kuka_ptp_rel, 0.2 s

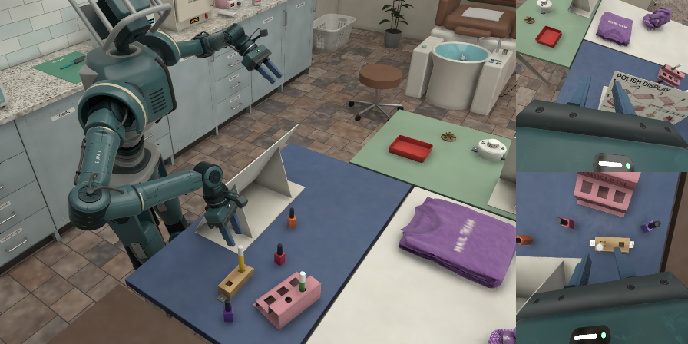R joints 30 80 -47 126 -123 74 64, 385 -357 972, 30 -9 -95, -29 -96 0, 42. L joints 51 66 -33 132 -116 69 32, 474 216 1194, 71 -34 -61, -43 -90 0, 40. Torso joints 495. Base. Camera 535 -1245 1841, -7 81 -59, 100 8 -2

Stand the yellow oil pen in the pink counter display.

R: PTP_REL {A1 -0.03, A2 0.05, A3 -0.02, A4 0.09, A5 -0.03, A6 -0.02, A7 0.08}
